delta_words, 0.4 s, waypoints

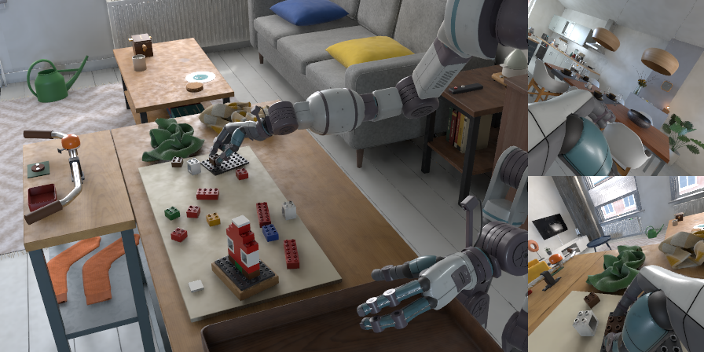R -190 981 1750, -66 65 -39, -48 3 87, 13, tips 21 36 153, 23 83 154, 9 56 79. L 161 743 824, -90 39 19, 29 22 93, 119, tips 21 14 152, 30 -130 154, 6 -130 154. Base. Camera 1030, -2 52 86, 100 4 0

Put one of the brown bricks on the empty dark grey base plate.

R down 2 tipaway 1 close 13t501510498i501489497m500500500 L right 0 B500500500
